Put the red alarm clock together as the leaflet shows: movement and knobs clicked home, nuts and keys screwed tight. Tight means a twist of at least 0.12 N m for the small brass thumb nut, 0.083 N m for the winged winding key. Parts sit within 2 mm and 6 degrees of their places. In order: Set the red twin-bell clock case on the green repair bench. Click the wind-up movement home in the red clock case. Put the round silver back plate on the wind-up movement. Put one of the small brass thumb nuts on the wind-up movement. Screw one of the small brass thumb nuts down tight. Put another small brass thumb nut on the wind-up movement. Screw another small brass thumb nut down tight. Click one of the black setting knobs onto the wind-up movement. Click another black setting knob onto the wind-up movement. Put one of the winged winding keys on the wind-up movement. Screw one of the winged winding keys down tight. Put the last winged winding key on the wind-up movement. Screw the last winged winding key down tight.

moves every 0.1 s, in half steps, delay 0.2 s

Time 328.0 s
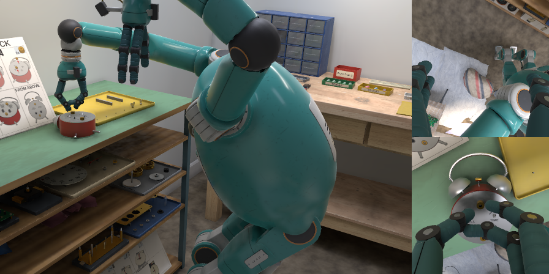C521 R404620617501600499572500570000t500483646i512515646m488486624e449576674 L470556498499600500511500599126t500575645i512426647m488426647e527535466

R500508500
hold
hold
hold
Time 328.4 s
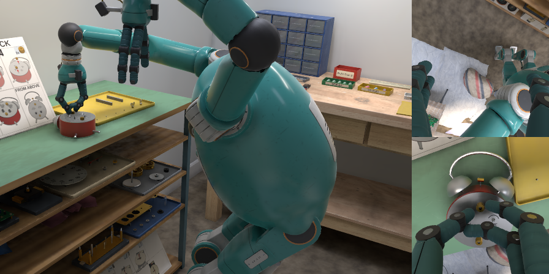C521 R404621617500600499571500570000t500483646i512515646m488486624e449577675 L469556498499600500511500599126t500575645i512426647m488426647e527535466

Rt500521492i500481491
Rt500524490i500479490
Rt500522490i500480489
Rt500523486i500479487
Rt500528480
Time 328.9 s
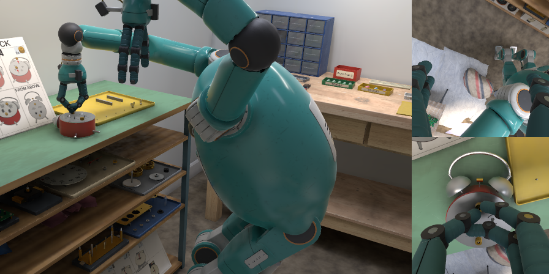C521 R404621617500600499571500570000t500493643i512508643m488489626e449577675 L470556498499600500511500599126t500575645i512426647m488426647e527535466

hold
Ri500477487
Ri500475486
hold
hold
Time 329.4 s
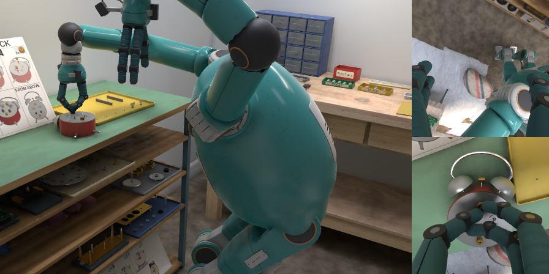C521 R404621617500600499571500570000t500495643i512510644m488489626e449577675 L469556498499600500511500599126t500575645i512426647m488426647e527535466

R498508500500512500500
R496512497500528500500
R494512497500562500500
R492512499500594498500
R492512501500608498500e499498496
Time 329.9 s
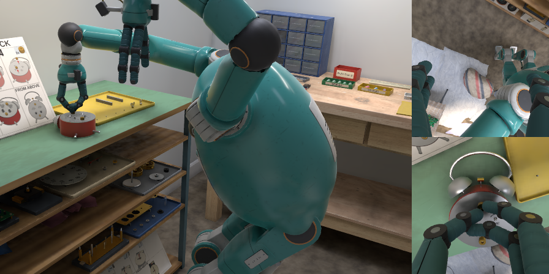C521 R404621617500600500581500558000t500495643i512511644m488489626e449577674 L470556498499600500511500599126t500575645i512426647m488426647e527535466

R492512501500610500500e500498500
R494512503500612500500e500498500
R494512503498612500500e501504504
R495512505500612500500e501500504
